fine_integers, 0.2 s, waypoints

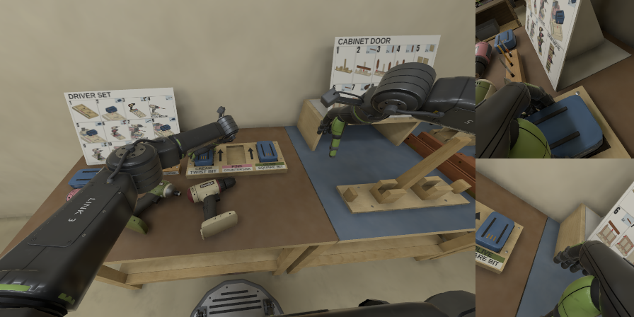R 456 -310 228, -1 1 -100, 98 -17 -1, 92, tips 15 -7 125, 21 100 126, 4 101 126, -13 101 121, -27 98 105. L 639 91 45, 31 1 -95, -1 -100 -2, 70, tips 16 -5 125, 21 -90 125, 4 -90 125, -12 -90 121, -28 -92 108. Base. Camera 104 -10 540, 70 -6 -71, -9 -100 0
45573,-30955,22840,-23981,-20130,-10,9208,1505,-671,12462,2127,10020,12566,392,10054,12557,-1269,10101,12146,-2747,9845,10542,63923,9132,4465,-30845,275,-4951,6999,1603,-524,12454,2109,-9007,12528,423,-9039,12534,-1227,-8998,12140,-2801,-9163,10837,0,0,0

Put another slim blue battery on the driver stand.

45600,-30951,22826,-24055,-20060,-14,9312,1489,-742,12484,2119,10049,12566,397,10098,12556,-1261,10180,12132,-2799,10010,10455,63911,9111,4455,-30853,284,-4945,9427,1491,768,12448,2096,-10027,12531,408,-9957,12551,-1228,-9962,12144,-2806,-9962,10505,36,-62,-6
